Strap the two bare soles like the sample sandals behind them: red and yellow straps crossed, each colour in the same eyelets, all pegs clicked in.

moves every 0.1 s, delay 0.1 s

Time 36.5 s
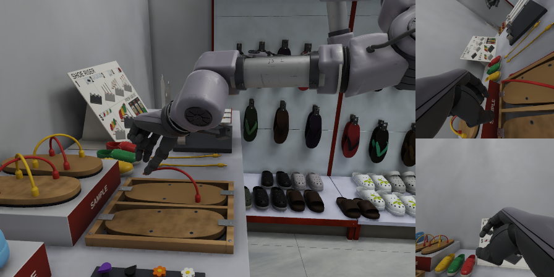C520 R493546510438547437428435522011t515528624i522565626m505544574r489540566l473538559e617525521 L468564395452588505537526411027t515474625i522432625m505432625r489460566l473462559e577506363

R513508497504503513500 L500501517506524511500
R512507498504504512500 L500501517506524512500
R510505497504503511500 L501502517506524514500
R506503498503503509500 L502503517505523515500
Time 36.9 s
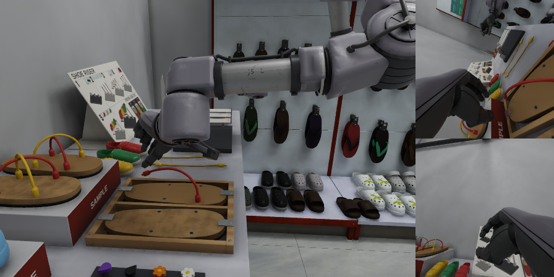C520 R498549509427539444442422522011t515528624i522565626m505544574r489540566l473538559e623524529 L467564403444577530498536407027t515474625i522432625m505432625r489460566l473462559e568506364

R503501500 L502503518503522516500
R501500501500500502500 L501503517502522517500
L501503513502519515500
L501502508501514513500
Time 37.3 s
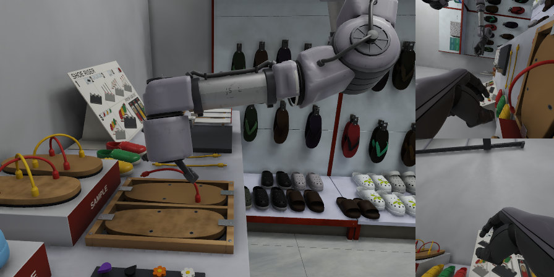C520 R499549509423535446448418521011t515528624i522565626m505544574r489540566l473538559e623524531 L468564411440560553460535415027t515474625i522432625m505432625r489460566l473462559e559510371

R500500499 L501501503500508507500
L500501501
hold
hold
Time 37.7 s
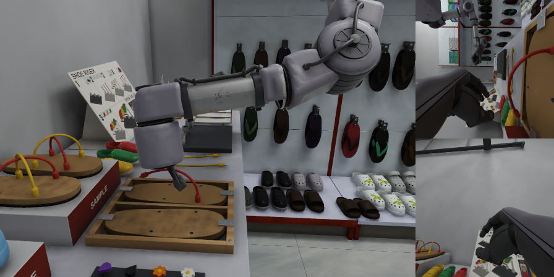C520 R499549509423535446448418521011t515528624i522565626m505544574r489540566l473538559e623524531 L468564412441555559449531420027t515474625i522432625m505432625r489460566l473462559e554510375

hold
hold
hold
L500500499
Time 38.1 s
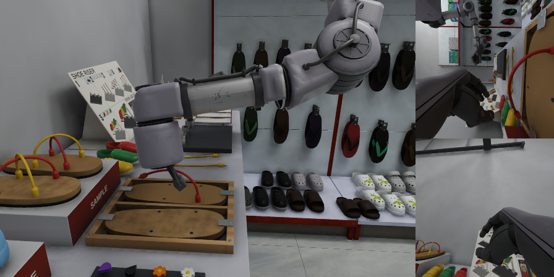C520 R499549509423535446448418521011t515528624i522565626m505544574r489540566l473538559e623524531 L468564412441555559449531420027t515474625i522432625m505432625r489460566l473462559e554510375

hold
hold
hold
hold
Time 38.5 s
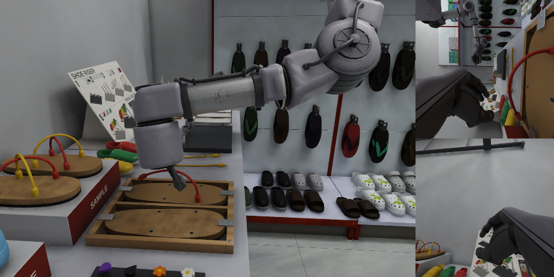C520 R499549509423535446448418521011t515528624i522565626m505544574r489540566l473538559e623524531 L468564412441555559449531420027t515474625i522432625m505432625r489460566l473462559e554510375

hold
hold
hold
hold
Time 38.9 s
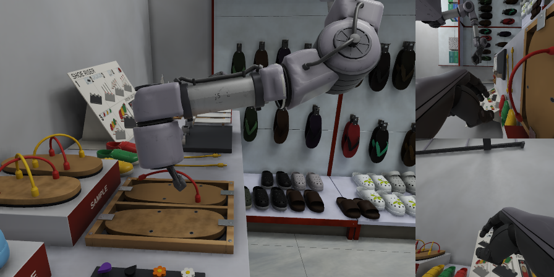C520 R499549509423535446448418521011t515528624i522565626m505544574r489540566l473538559e623524531 L468564412441555559449531420027t515474625i522432625m505432625r489460566l473462559e554510375

hold
hold
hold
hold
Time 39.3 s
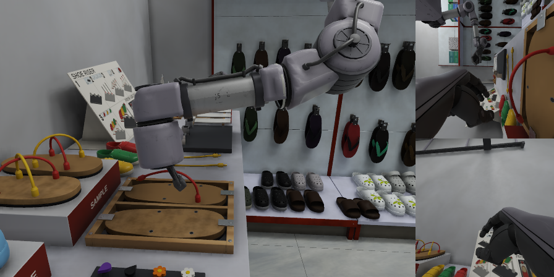C520 R499549509423535446448418521011t515528624i522565626m505544574r489540566l473538559e623524531 L468564412441555559449531420027t515474625i522432625m505432625r489460566l473462559e554510375

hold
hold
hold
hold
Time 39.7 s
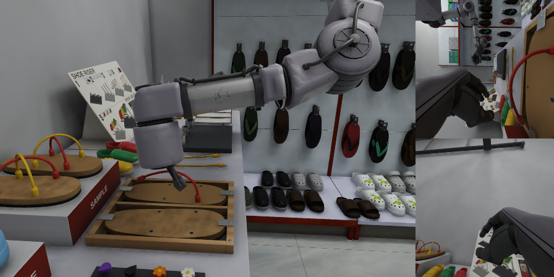C520 R499549509423535446448418521011t515528624i522565626m505544574r489540566l473538559e623524531 L468564412441555559449531420027t515474625i522432625m505432625r489460566l473462559e554510375

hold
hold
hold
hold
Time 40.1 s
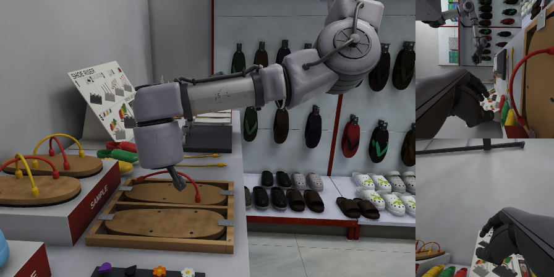C520 R499549509423535446448418521011t515528624i522565626m505544574r489540566l473538559e623524531 L468564412441555559449531420027t515474625i522432625m505432625r489460566l473462559e554510375

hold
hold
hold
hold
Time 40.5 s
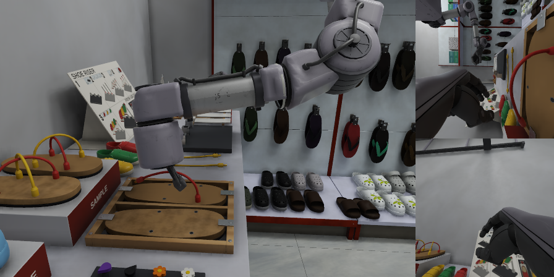C520 R499549509423535446448418521011t515528624i522565626m505544574r489540566l473538559e623524531 L468564412441555559449531420027t515474625i522432625m505432625r489460566l473462559e554510375

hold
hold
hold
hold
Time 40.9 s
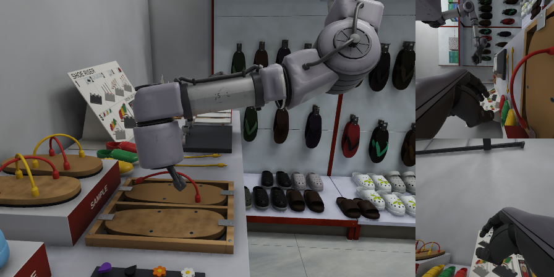C520 R499549509423535446448418521011t515528624i522565626m505544574r489540566l473538559e623524531 L468564412441555559449531420027t515474625i522432625m505432625r489460566l473462559e554510375

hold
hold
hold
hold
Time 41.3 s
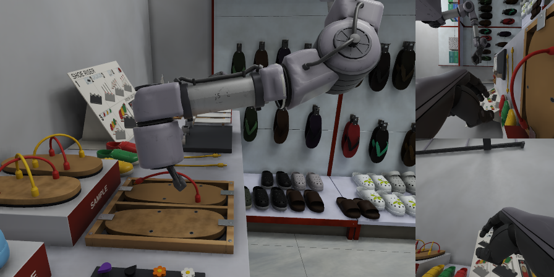C520 R499549509423535446448418521011t515528624i522565626m505544574r489540566l473538559e623524531 L468564412441555559449531420027t515474625i522432625m505432625r489460566l473462559e554510375

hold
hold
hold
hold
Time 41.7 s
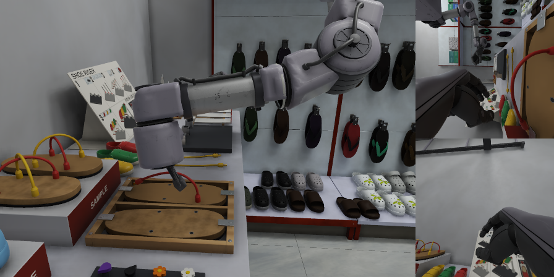C520 R499549509423535446448418521011t515528624i522565626m505544574r489540566l473538559e623524531 L468564412441555559449531420027t515474625i522432625m505432625r489460566l473462559e554510375

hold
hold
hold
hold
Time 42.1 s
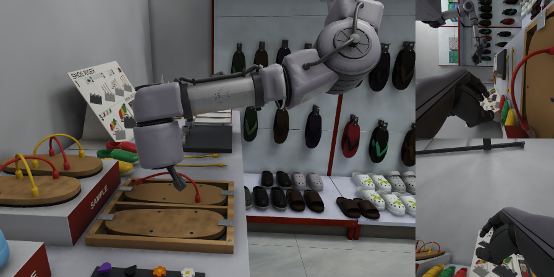C520 R499549509423535446448418521011t515528624i522565626m505544574r489540566l473538559e623524531 L468564412441555559449531420027t515474625i522432625m505432625r489460566l473462559e554510375

L496506498497499500500
L493512495493499499500
L490516495490499497500
L490519495488498497500
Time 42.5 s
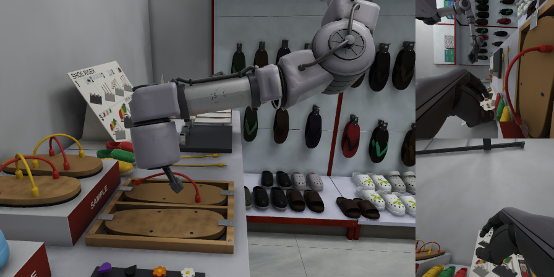C520 R499549509423535446448418521011t515528624i522565626m505544574r489540566l473538559e623524531 L466568411441559555450526418027t515474625i522432625m505432625r489460566l473462559e553511376

L490520496487498497500
L492520496488498497500
L492520498490498497500
L494518499492499497500t500497500i500502500m500502500
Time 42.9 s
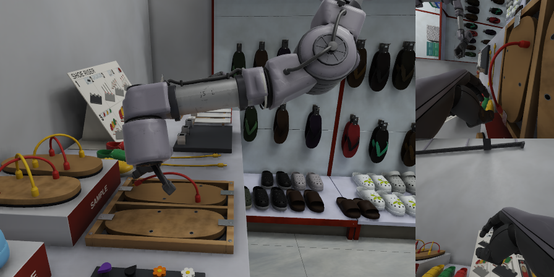C520 R499549509423535446448418521011t515528624i522565626m505544574r489540566l473538559e623524531 L462577408443570542453513413027t515474625i522432625m505432625r489460566l473462559e548512381

L497514500495499499500t500493500i500505500m500505500
L499509500m500505500
L501504500499500500500t500494500i500505500m500505500
Li500505500m500505500
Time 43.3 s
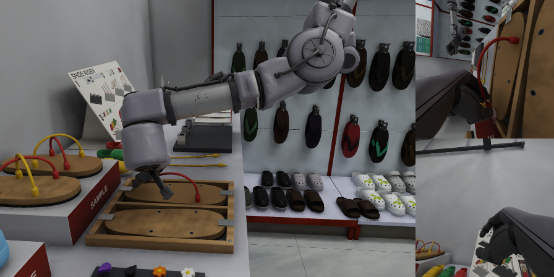C520 R499549509423535446448418521011t515528624i522565626m505544574r489540566l473538559e623524531 L461583408443574537454509412016t515468625i522436625m505437625r489460566l473462559e545513385

L500500500t501496499i500502500m500502500
Lt501488496i500506498m500506498r500500499l500500498
Lt500498499i500501499m500501499r500500501l500501500
Lt500502500m500501500l500500501
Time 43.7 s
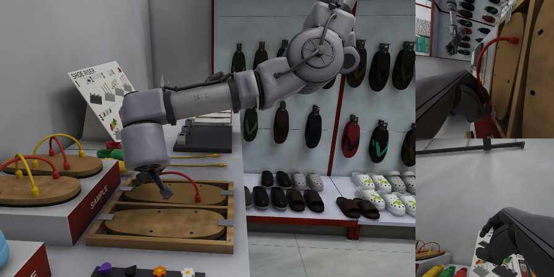C520 R499549509423535446448418521011t515528624i522565626m505544574r489540566l473538559e623524531 L461583408444574537454509412006t515462624i522440625m505442625r489460565l473462558e545513385

Lt500503501i500499500m500503501r500500501l500500501
hold
Lm500505500
Lm500506500
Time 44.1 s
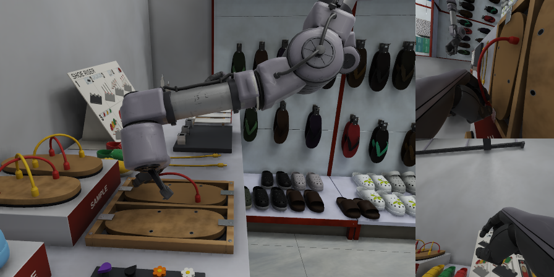C520 R499549509423535446448418521011t515528624i522565626m505544574r489540566l473538559e623524531 L461583408444574537454509412009t515466625i522439625m505444626r489460566l473463560e545513385

Lt501491497i500503499m500503498r500500499l500500499
Lt502485495i500505498m500504496r500500497l500500497
Lt502485495i499507498m500504497
Lr500500497l500500497
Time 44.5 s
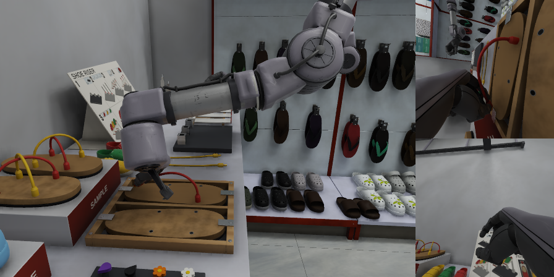C520 R499549509423535446448418521011t515528624i522565626m505544574r489540566l473538559e623524531 L461583408444574537454509412001t515460623i522439625m505450623r489460564l473462558e545513385

Lr500500497
Lt501492497i500506498r500500497l500500498
Lt501498500i500503500m500499501r500500497l500500498
Lr500499498l500499499
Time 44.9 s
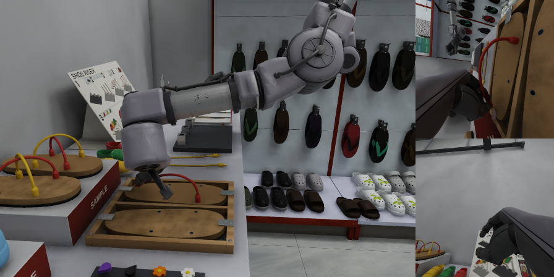C520 R499549509423535446448418521011t515528624i522565626m505544574r489540566l473538559e623524531 L461583408444574537454509412000t515458623i522439625m505450623r489460561l473462555e545513385

Li500504499
Lt500496499m500501500r500499501
Li500505499l500500501
hold
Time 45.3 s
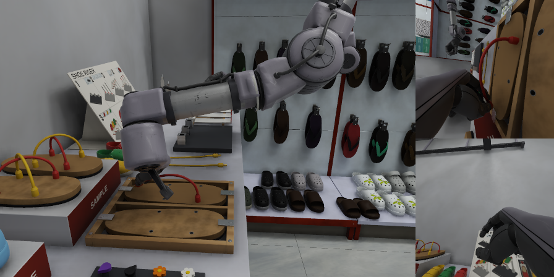C520 R499549509423535446448418521011t515528624i522565626m505544574r489540566l473538559e623524531 L461583408444574537454509412000t515459623i522440625m505449624r488459560l473462554e545513385

Lr500501501
Lm500502499
hold
Ll500500501
Lt501495499m500501500
Lr500500501
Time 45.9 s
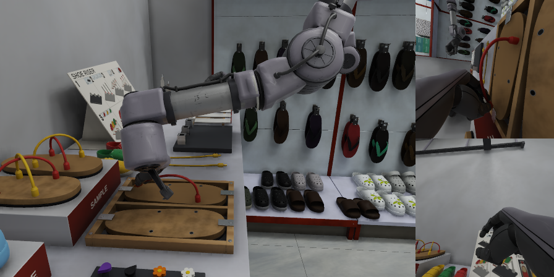C520 R499549509423535446448418521011t515528624i522565626m505544574r489540566l473538559e623524531 L461583408444574537454509412000t515459624i522440626m505450624r489459561l473462556e545513385

Li500505498
Lt501494498m500502499
hold
Lt501498499i500503499m500499500r500500501l500500501
